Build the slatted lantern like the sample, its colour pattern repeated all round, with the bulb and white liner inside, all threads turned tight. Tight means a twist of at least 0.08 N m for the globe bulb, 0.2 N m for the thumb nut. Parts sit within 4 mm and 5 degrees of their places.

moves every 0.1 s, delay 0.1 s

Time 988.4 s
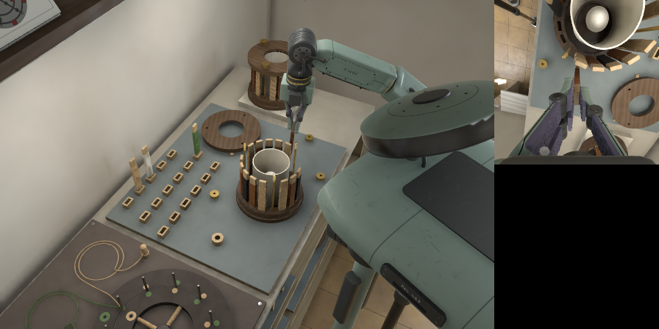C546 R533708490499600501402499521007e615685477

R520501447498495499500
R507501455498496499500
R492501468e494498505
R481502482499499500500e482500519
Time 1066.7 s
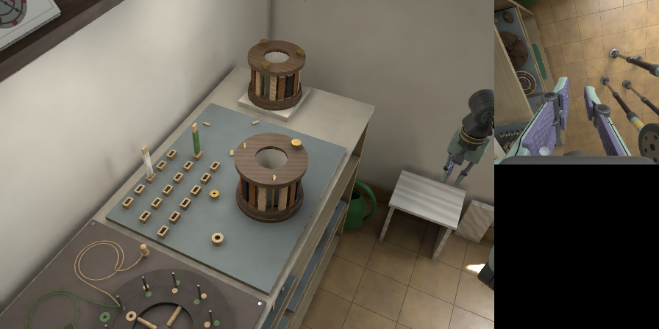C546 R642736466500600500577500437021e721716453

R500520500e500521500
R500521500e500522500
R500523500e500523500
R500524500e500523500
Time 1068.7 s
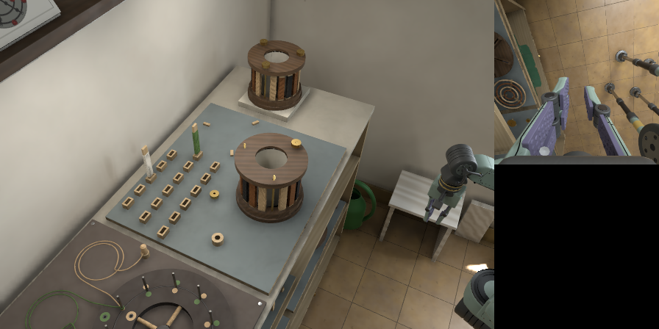C546 R642781466500600500577500437021e721761453

R500522500e500522500
R500522500e500522500
R500522500e500522500
R500521500e499522500
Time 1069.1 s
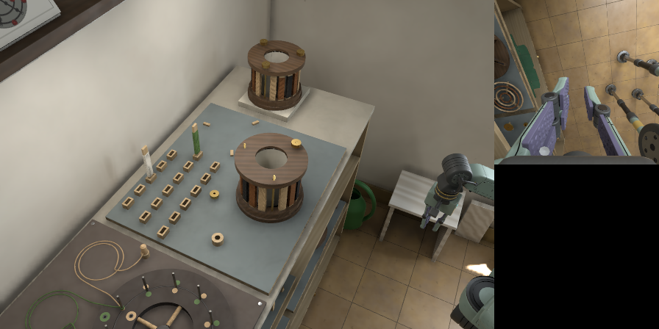C546 R642790466500600500577500437021e721770453

R500520500e499521500
R500517500e498519500
R500514500e499516500
R500510500e499511500
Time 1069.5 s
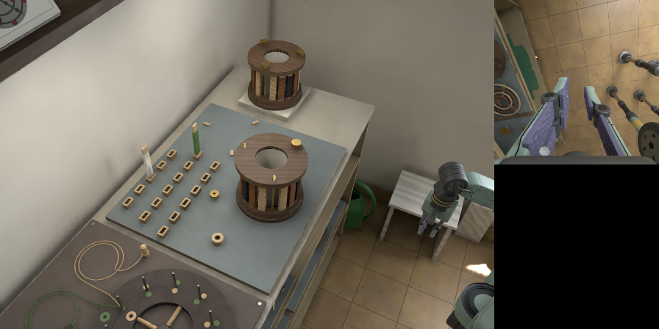C546 R642798466500600500577500437021e721779453

R500507500e500507500
hold
hold
R500501500
hold
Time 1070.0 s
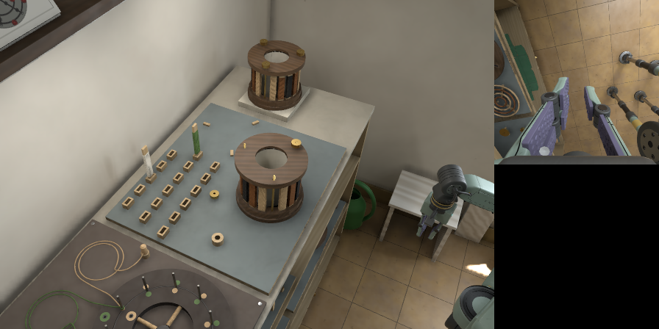C546 R642800466500600500577500437021e721782453

hold
R495509504501499501500e502498496
R488519508501499503500e503497494
R481531513502498504500e502506502
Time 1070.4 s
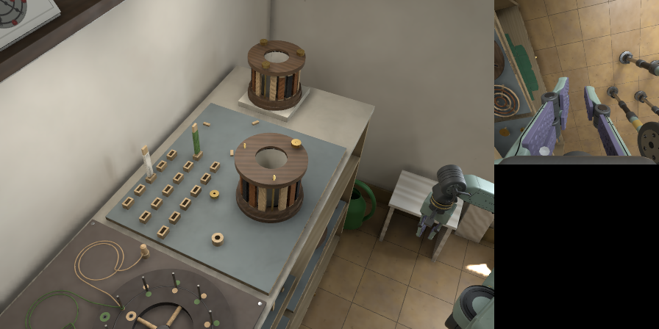C546 R642801466500600501578501437021e721782452

R475541518504497506500e499518512
R469550522505497507500e496527519
R468553522504496508500e495532520
R467554523504496509500
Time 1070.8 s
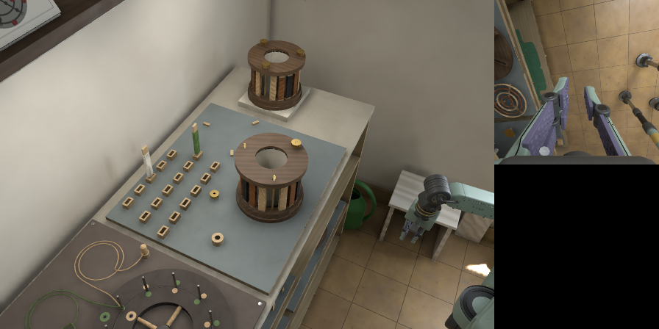C546 R632817473492600505580509440021e720787456

R467556523505496509500
R469556521506496508500
R471557520505496508500
R473559519505497509500
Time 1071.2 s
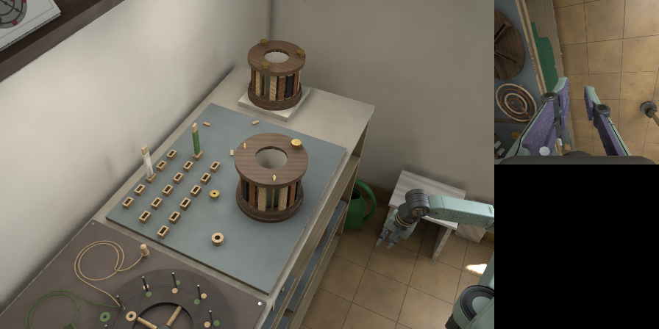C546 R619840482481598509581521446021e717801464

R475561517505497509500
R478563515505496509500
R481562513505496508500
R484565512505496508500
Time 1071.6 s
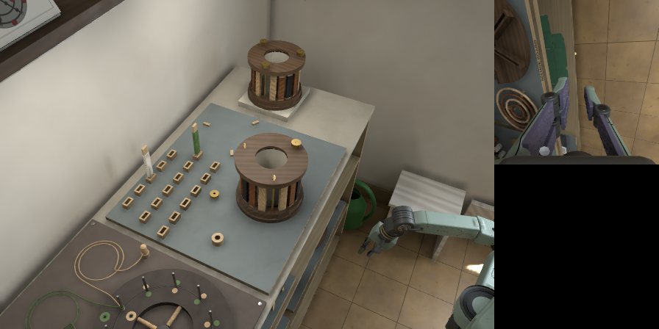C546 R608864489470594514581533451021e716818466

R486565510505497508500
R489566508505497509500
R490565507505496508500e504548482
R491566507505496508500
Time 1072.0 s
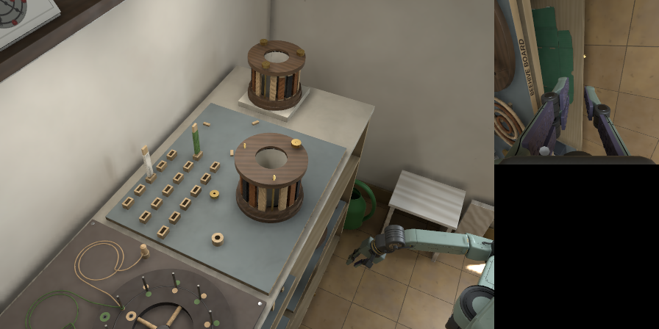C546 R602891493459589517579545458021e716836463

R491567506505497508500
R492568506505497508500
R492566506505496508500
R493567507505496508500e491537482
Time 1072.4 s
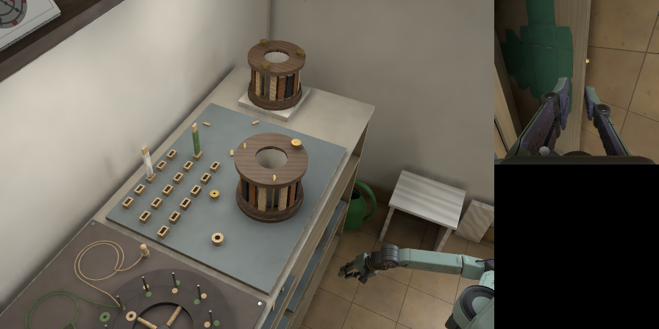C546 R598918496448583520575556465021e715854456

R493566507505497508500
R493564506505497507500
R493558505504497506500
R495544504503498505500
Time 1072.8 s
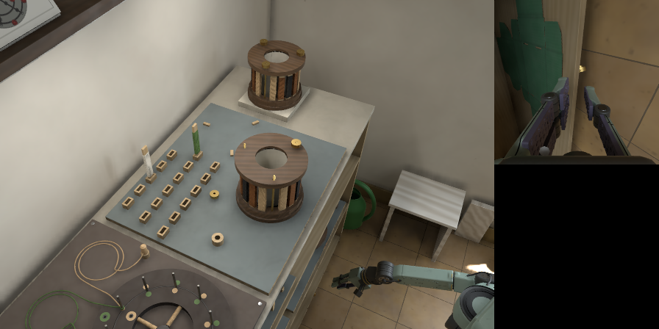C546 R595945498438575522570566473021e710867451

R497531504502499504500
R499515502
hold
hold
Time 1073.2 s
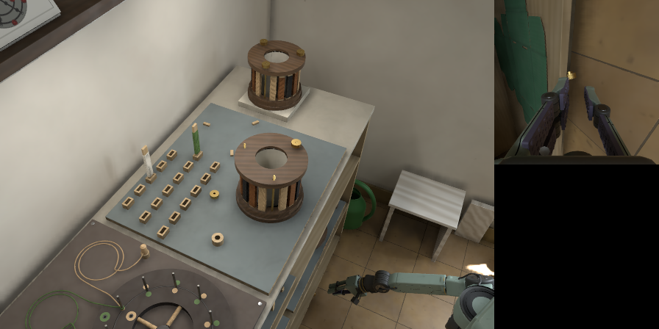C546 R594958500433571523567570477021e705870452

hold
R500500501500500500539
hold
hold
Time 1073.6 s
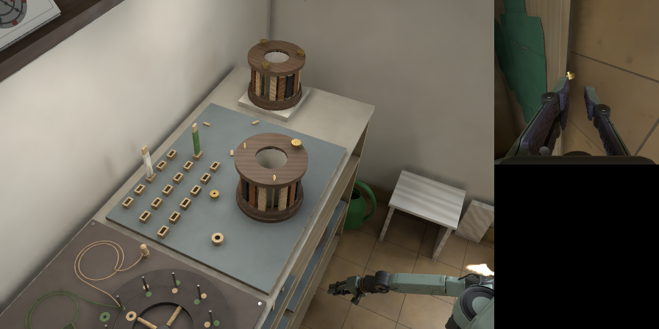C546 R594958500433571523567570477023e705870452

hold
hold
hold
hold
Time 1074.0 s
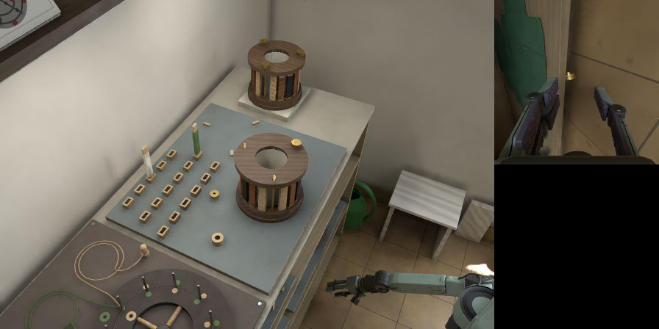C546 R594958500433571523567570477054e705870452

hold
R499501500
R495503502501497503500
R491506505501494507500
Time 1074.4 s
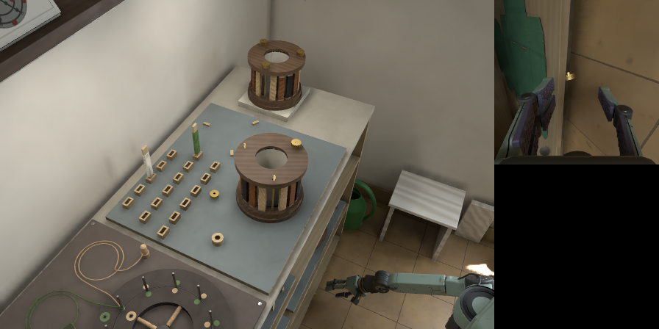C546 R593959500433571523567571477060e705870452

R489508510502493509500
R489507515503494509500e444450559
R488505517503493509500e445470538
R487505514502492510500e455493518
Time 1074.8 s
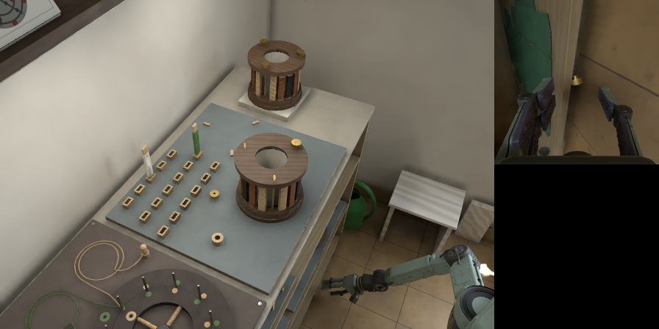C546 R589962504423561518560579485060e690854472

R486505512502492510500e468510504
R486507510502492510500e474520496
R487507510502492510500e477525492
R490506509502494508500e480524491
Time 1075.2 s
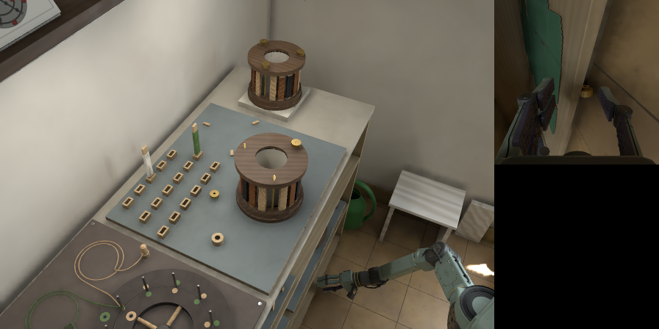C546 R583964509413549509549587494060e675855475

R494504506501496505500e488517493
Re495507496
hold
hold
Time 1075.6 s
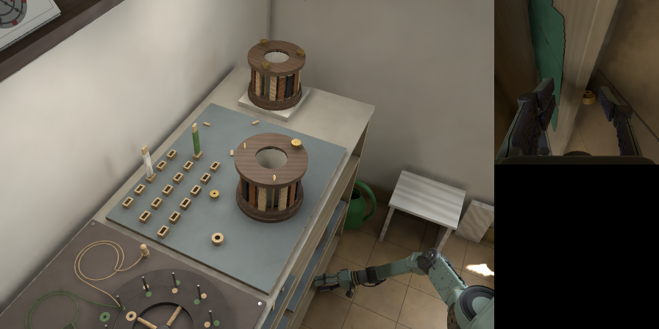C546 R581965511410544505544590497060e669862473

R497501500500500502500
R494501500500499503500
R491502499e494510495
R489501499501499501500e496508496
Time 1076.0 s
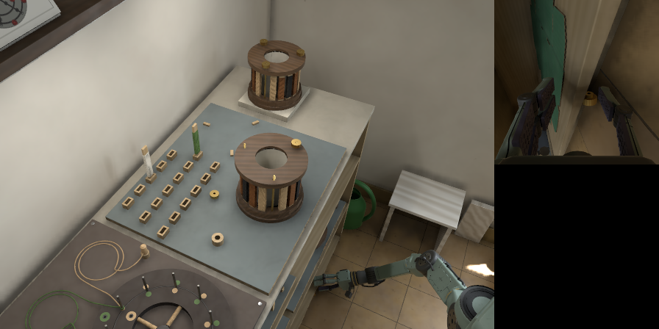C546 R579966511409541504541591498060e667864472

R489501500e495506497
R489501500500500500500
R491501500
R492500500
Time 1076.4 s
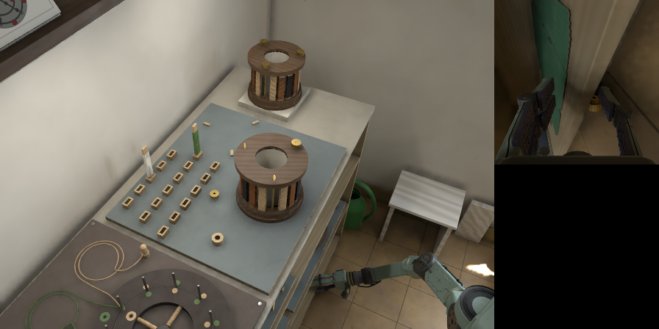C546 R575966511409541504541591498060e665866471

R494499500
R496500499
R497500499
R498500498
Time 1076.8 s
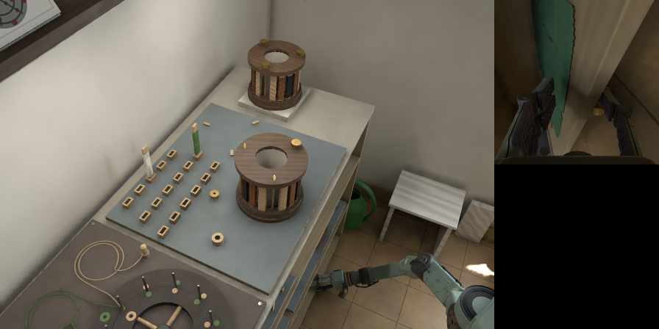C546 R572966511409541504541591498060e663866470

R499500497500499500500
R499500496500497500500
R499500496500495500500
R499500495500494500500
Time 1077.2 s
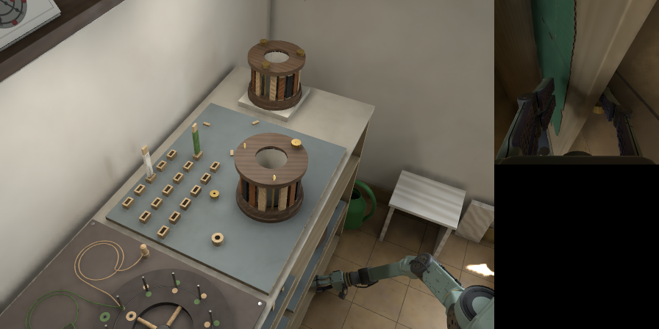C546 R572966509409541502541591499060e663866471

R499500494500494500500
R499500494500493500500
R499500492500492500500
R499500492500491500500
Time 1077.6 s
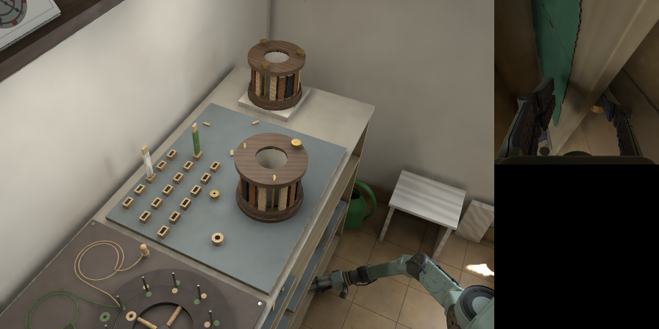C546 R571966507409541493541591503060e659866471

R499500491500490500500
R500500491500490500500
R500500491500491500500
R500500492500491500500
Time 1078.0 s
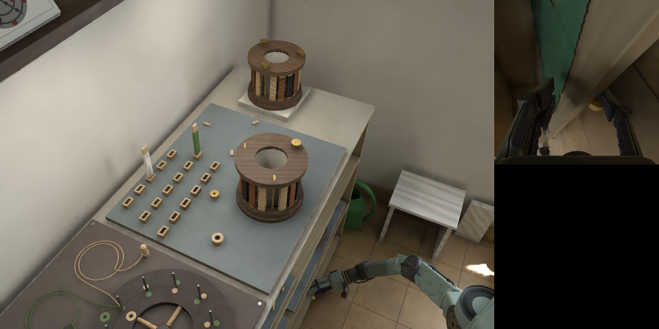C546 R571966503411541481540591509060e654867470

R500500494500493500500
R500501496500495500500
hold
R500500498
